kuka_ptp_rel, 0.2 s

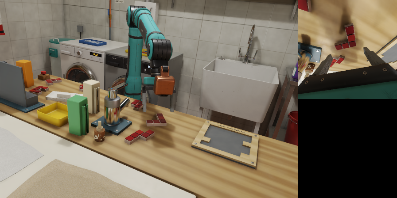R joints -27 -3 107 -1 57 3, 621 276 67, 31 15 -94, -42 91 0, 97. Camera 1385 408 441, -89 -20 -40, -25 96 8

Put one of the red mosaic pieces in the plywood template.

PTP_REL {A1 0.07, A2 0.11, A3 0.04, A4 0.04, A5 -0.15, A6 -0.09}
